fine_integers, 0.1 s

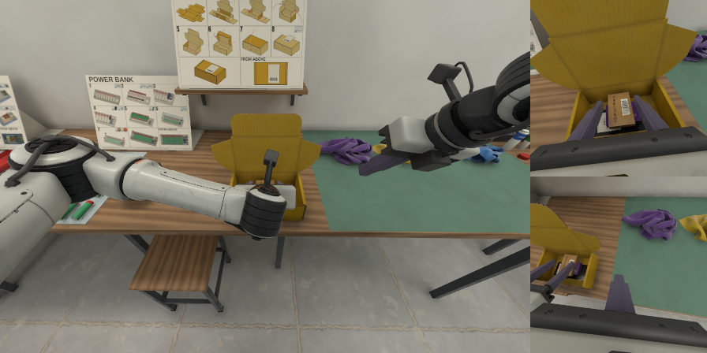R 472 -240 180, 49 16 -85, 2 -99 -17, 0. L 520 0 76, 80 -1 -60, -1 -100 0, 72. Base. Head 0 43. Camera 153 0 455, 73 0 -68, 0 -100 0
47204,-23981,17999,-28710,440,-7625,0,51994,-9,7608,28070,-228,14024,7241,0,0,0,-5,7496

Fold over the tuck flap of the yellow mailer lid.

47289,-24002,18633,-28613,-365,-7792,0,51627,457,10634,28049,-343,13961,7241,-3,1,-1,-10,7498
